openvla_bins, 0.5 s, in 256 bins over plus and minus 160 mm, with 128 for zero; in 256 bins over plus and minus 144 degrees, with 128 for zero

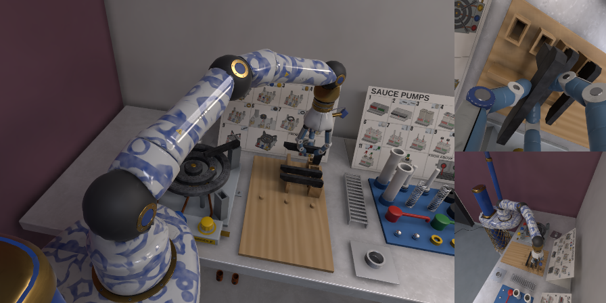R 270 -13 947, -5 77 63, -18 61 -77, 21, tips 0 -7 146, 19 15 147, -20 15 147. Base. Camera 701, 6 -78 -62

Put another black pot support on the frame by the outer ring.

69 81 98 129 113 116 11 128 128 128 128 128 128 128 128 128 128 128 128
